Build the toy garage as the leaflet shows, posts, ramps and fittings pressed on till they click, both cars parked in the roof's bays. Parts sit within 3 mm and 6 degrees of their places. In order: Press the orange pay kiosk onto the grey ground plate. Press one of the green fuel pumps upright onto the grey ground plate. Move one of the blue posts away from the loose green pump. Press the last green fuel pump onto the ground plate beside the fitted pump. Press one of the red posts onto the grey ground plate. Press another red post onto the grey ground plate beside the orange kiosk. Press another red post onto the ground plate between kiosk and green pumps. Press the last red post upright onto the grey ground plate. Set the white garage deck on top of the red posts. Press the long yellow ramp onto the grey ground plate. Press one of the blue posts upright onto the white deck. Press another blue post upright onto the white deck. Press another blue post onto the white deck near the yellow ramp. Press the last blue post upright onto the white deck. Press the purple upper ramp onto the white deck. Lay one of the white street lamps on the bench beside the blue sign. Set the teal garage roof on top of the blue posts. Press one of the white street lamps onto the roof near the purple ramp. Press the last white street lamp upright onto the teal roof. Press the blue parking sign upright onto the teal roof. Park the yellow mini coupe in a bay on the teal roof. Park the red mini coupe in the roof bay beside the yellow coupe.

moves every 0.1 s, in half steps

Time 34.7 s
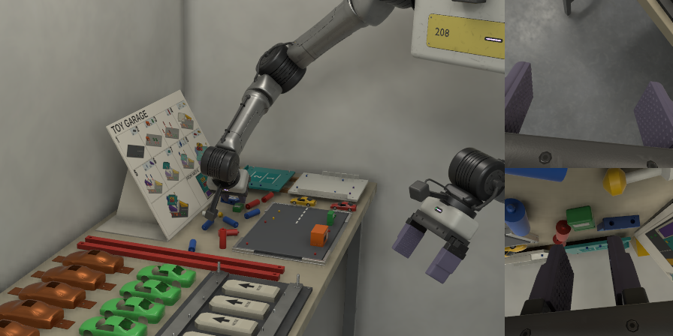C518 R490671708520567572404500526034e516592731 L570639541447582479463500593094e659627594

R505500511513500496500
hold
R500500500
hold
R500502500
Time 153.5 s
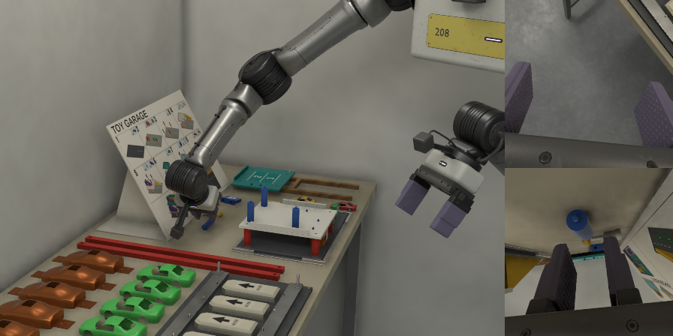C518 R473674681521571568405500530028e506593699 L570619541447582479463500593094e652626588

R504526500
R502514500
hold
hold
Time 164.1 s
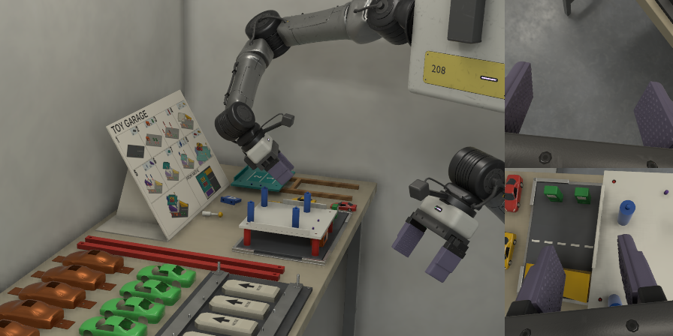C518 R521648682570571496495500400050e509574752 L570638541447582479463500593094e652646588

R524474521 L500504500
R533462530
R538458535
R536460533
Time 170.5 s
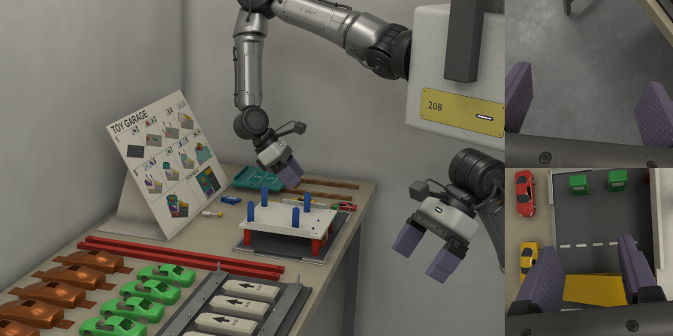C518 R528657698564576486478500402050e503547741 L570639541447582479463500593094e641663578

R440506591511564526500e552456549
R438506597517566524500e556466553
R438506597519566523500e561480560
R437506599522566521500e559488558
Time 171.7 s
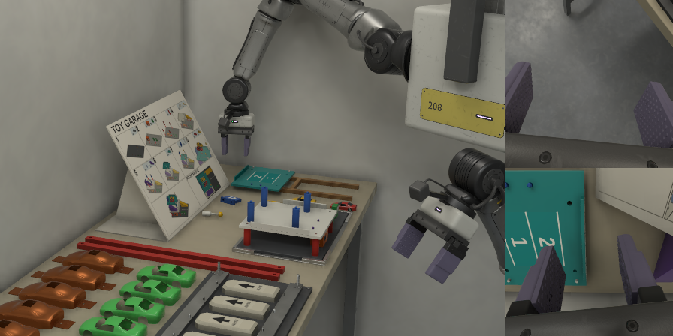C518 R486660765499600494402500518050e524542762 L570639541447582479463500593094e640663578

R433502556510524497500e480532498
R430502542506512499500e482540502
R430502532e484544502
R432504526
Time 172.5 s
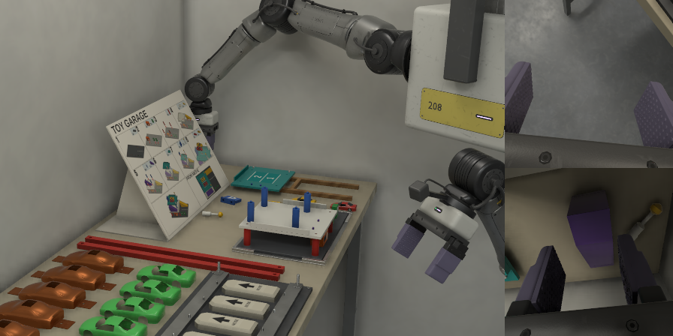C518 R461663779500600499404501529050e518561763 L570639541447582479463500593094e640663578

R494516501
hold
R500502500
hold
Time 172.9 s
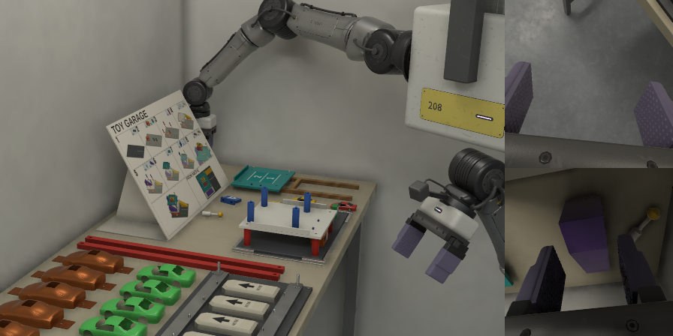C518 R460665779500600499404500529050e517563763 L570639541447582479463500593094e640663578

hold
R502508500
R502518500
R502534500
R502546502502498500500
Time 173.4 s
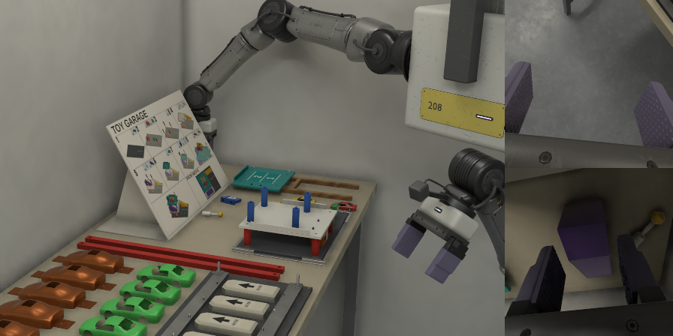C518 R460669780500600499404500529050e517567763 L570639541447582479463500593094e640663578

R502546502
R502542500
R502534500
R502526500
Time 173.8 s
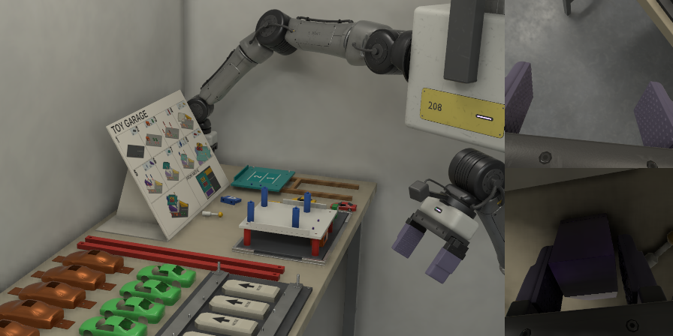C518 R461679780500600500404500528050e516575762 L570639541447582479463500593094e640663578

R500516502
R500512500
hold
hold
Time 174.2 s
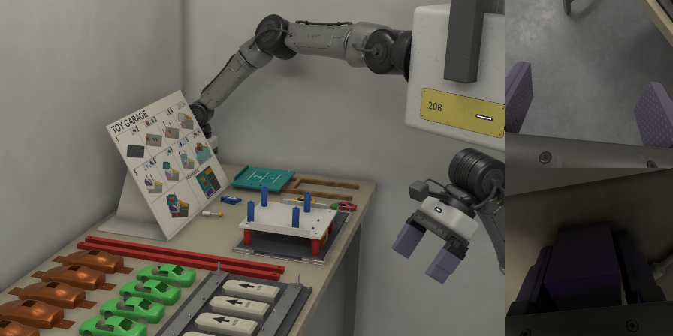C518 R461682780500600500404500528050e515577762 L570639541447582479463500593094e640663578

R498498500500500500460
R500500500500500500460
R500500500500502500460
R500500500500500500460
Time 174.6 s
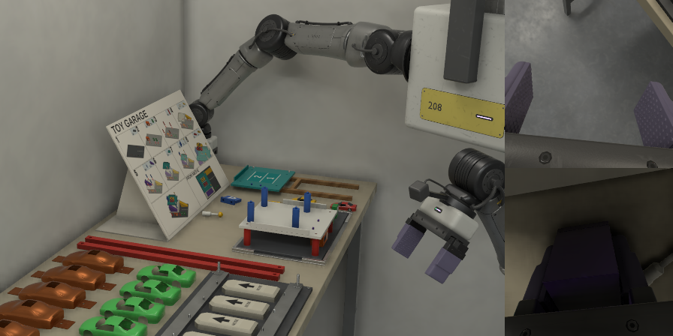C518 R461681780500600500404500528041e515577762 L570639541447582479463500593094e640663578

R500500500500500500462
hold
hold
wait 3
R500498500 L500498500
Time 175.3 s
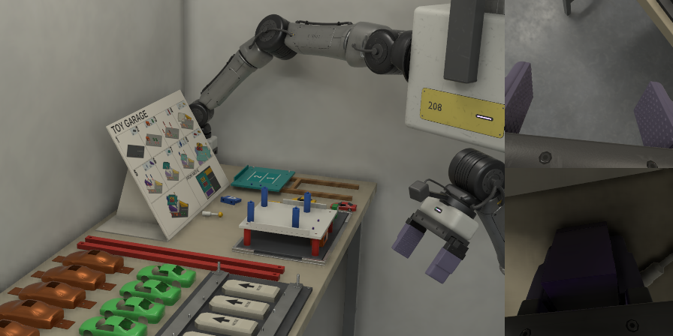C518 R461681780500600500404500528037e515577762 L570639541447582479463500593094e640663578

R500490500e500490500 L500492500e500490500
R500480500e500480500 L500482500e500480502
R498472502e500472500 L500472500e502470502
R500464500e500464500 L500464500e500462500
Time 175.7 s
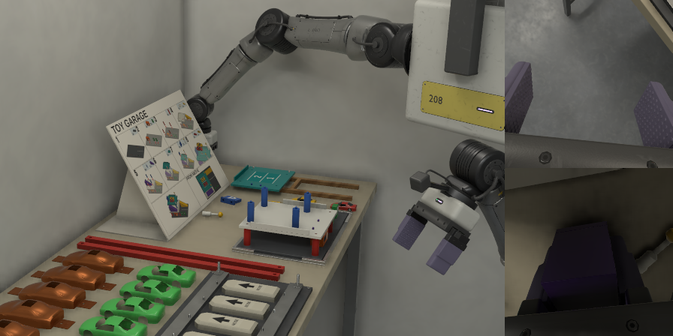C518 R460676780500600500404500528037e515573762 L570634541447582479463500593094e640659578

R500456500e500454500 L500456500e498458498
R500448500e500448500 L500448500e493456495
R500450500e500450500 L500450500e493456495
R498456500e500458500 L500458500e498458498
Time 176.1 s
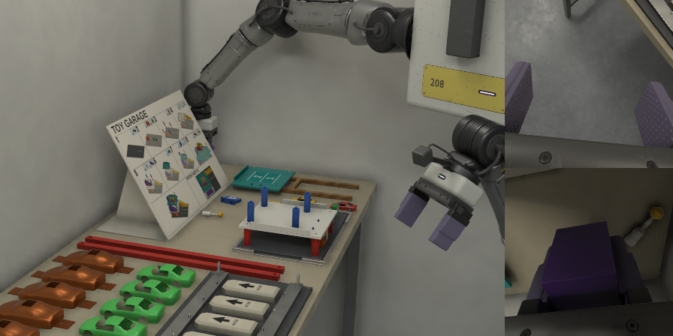C518 R460666780500600500404500528037e515562762 L570623541447582479463500593094e639649578

R500460500e500462500 L500460500e500460500
R500460500e500460500 L500460500e500460500
R500462500e500460500 L500462500e502460500
R500460500e500460500 L500460500e500460500
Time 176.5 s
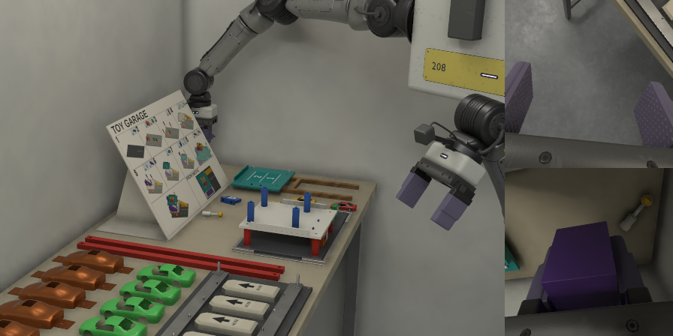C518 R460657780500600500404500528037e515554762 L570614541447582479463500593094e639640577

R500462500e500460500 L500462500e500460500
R500462500e500462500 L500462500e502460502
R500460500e502460500 L500460500e502460502
R500458500e502458500 L500458500e500458500
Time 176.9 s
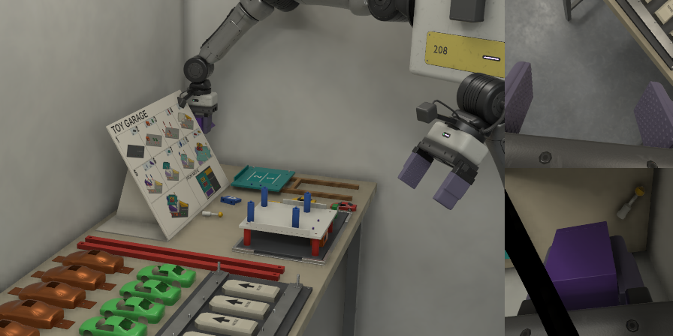C518 R460648780500600500404500528037e515545762 L570605541447582479463500593094e639632578

R500460500e500460500 L500460500e500458500
R500460500e500458500 L500460500e500460500
R500458500e500458500 L500460500e500460500
R500458500e500458500 L500458502e500460500
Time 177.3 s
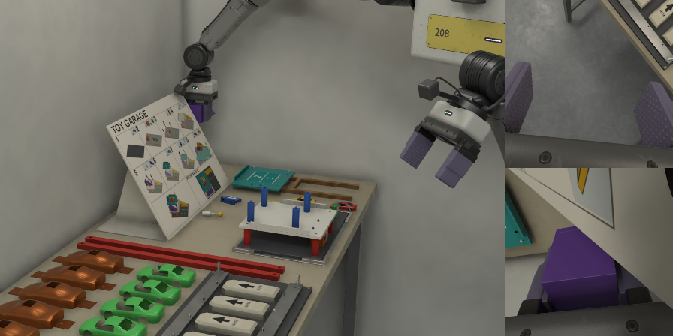C518 R461640780500600500404500528037e515536762 L570597541447582479463500593094e639622578

R500460500e500460500 L500460502e500460500
R500464500e500462500 L500464500e502462500
R500462500e500462500 L500464498e502462500
R500460500e500460500 L500460500e500460500
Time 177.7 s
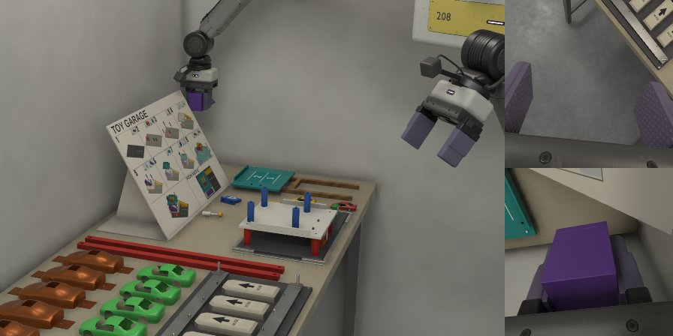C518 R461630780500600500404500528037e515527762 L570588541447582479463500593094e639614578

R500458500e500458500 L500458500e500460500
R500462500e500462500 L500462500e500460502
R500468500e500468500 L500468500e503462504
R500476500e500476500 L500476500e509466507
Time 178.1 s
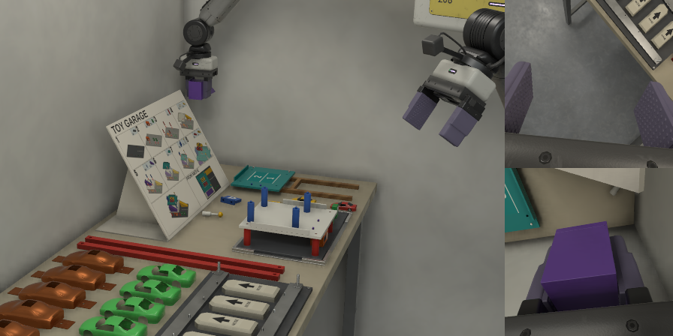C518 R461623780500600500404500528037e515519762 L570580541447582479463500593094e640605578

R500484500 L500486500e505480505
R500494500 Le502494500
hold
hold
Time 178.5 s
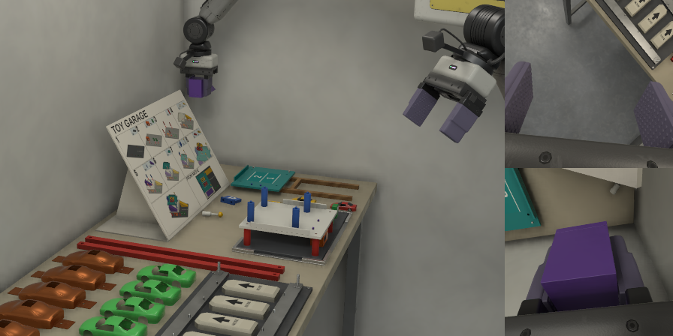C518 R461622780500600500404500528037e515517762 L570579541447582479463500593094e641603579

hold
hold
R505498495
R514498486
R526502471
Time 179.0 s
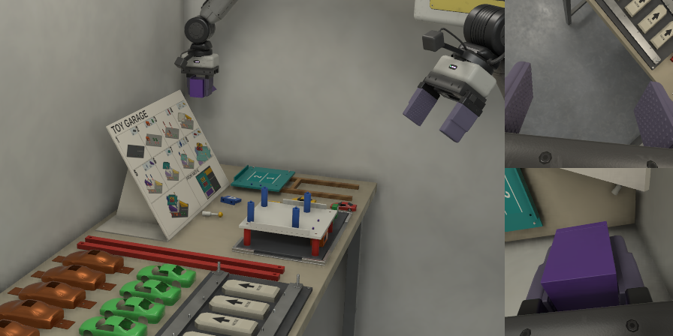C518 R462621778500600500404500528037e516515762 L570579541447582479463500593094e641603578

R536508456
R546524441
R549540430
R550558422
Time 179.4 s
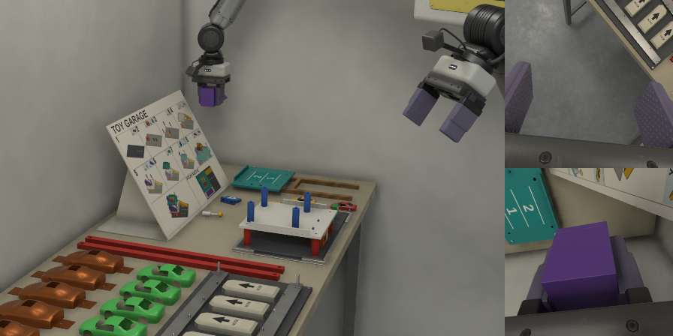C518 R471627766500600500404500528037e516512762 L570579541447582479463500593094e641603578

R551570418
R551578416
R549580415500502500500
R547580415
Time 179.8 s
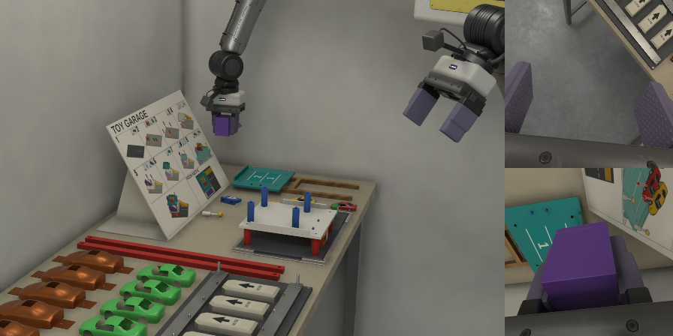C518 R482643748500600500404500529037e515524761 L570579541447582479463500593094e641603578

R549580415500502500500
R549580415
R549580415
R544578421
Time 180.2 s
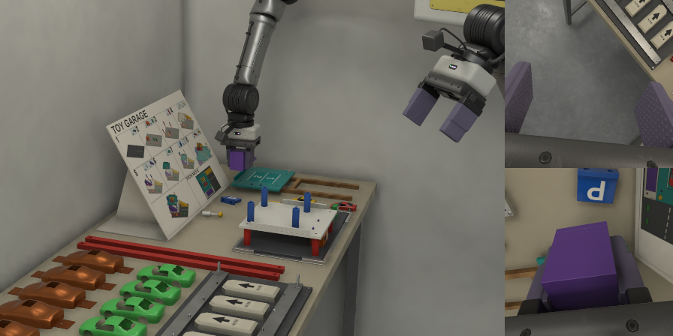C518 R493661729500600500404500529037e517542757 L570579541447582479463500593094e641603578

R539576430
R531566447500502500500
R521554464
R510534483
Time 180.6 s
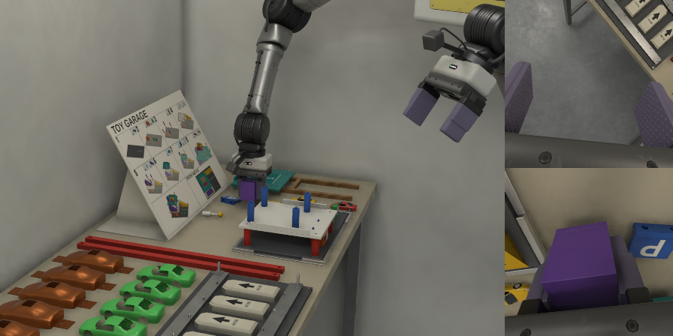C518 R500676717500600500405500530037e520558751 L570579541447582479463500593094e641603578

R503518494
R500508500
hold
hold
